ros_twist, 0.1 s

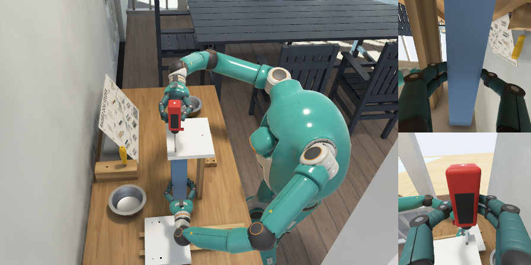R 513 73 527, 14 97 -18, 99 -14 0, 35, tips 0 -25 145, 12 27 146, -12 27 146. L 500 84 172, -3 -100 1, 100 -3 -2, 53, tips 0 35 145, 12 -35 146, -12 -36 146. Base. Camera 576 954 1283, -12 -72 -68, -99 13 4

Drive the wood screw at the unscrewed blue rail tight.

right_twist: {linear: {x: 0.000, y: 0.000, z: 0.030}, angular: {x: 0.00, y: 0.00, z: 0.00}}
right_gripper: {position: 0.020}
right_thumb: {thumb_x: 0.000, thumb_y: 0.000, thumb_z: 0.000}
right_index: {index_x: 0.000, index_y: 0.000, index_z: 0.000}
right_middle: {middle_x: 0.000, middle_y: 0.000, middle_z: 0.000}
left_twist: {linear: {x: 0.000, y: 0.000, z: 0.000}, angular: {x: 0.00, y: 0.00, z: 0.00}}
left_gripper: {position: 0.038}
left_thumb: {thumb_x: 0.000, thumb_y: 0.000, thumb_z: 0.000}
left_index: {index_x: 0.000, index_y: 0.000, index_z: 0.000}
left_middle: {middle_x: 0.000, middle_y: 0.000, middle_z: 0.000}
cmd_vel: {linear: {x: 0.000, y: 0.000}, angular: {z: 0.00}}
